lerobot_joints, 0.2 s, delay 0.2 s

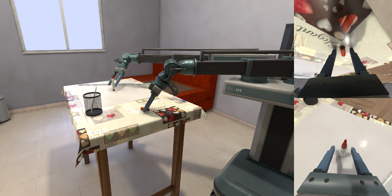R joints 66 207 231 43 -80 100, 558 -906 51, 68 12 -72, 18 -98 0, 54. L joints -47 159 190 8 -62 -16, 623 -479 17, 24 -43 -87, 87 49 0, 44. Torso joints 497. Camera 1127 69 325, -64 -69 -33, -73 68 -1
{"right_j1.pos": 65.6, "right_j2.pos": 207.1, "right_j3.pos": 230.8, "right_j4.pos": 42.8, "right_j5.pos": -80.3, "right_j6.pos": 100.2, "right_grip.pos": 67, "left_j1.pos": -46.7, "left_j2.pos": 159.5, "left_j3.pos": 190.2, "left_j4.pos": 7.8, "left_j5.pos": -61.6, "left_j6.pos": -15.6, "left_grip.pos": 55, "t1.pos": 496.5}

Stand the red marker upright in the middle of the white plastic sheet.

{"right_j1.pos": 66.1, "right_j2.pos": 206.2, "right_j3.pos": 229.9, "right_j4.pos": 44.0, "right_j5.pos": -80.5, "right_j6.pos": 99.7, "right_grip.pos": 75, "left_j1.pos": -46.6, "left_j2.pos": 156.9, "left_j3.pos": 187.6, "left_j4.pos": 8.2, "left_j5.pos": -60.3, "left_j6.pos": -15.9, "left_grip.pos": 55, "t1.pos": 496.6}
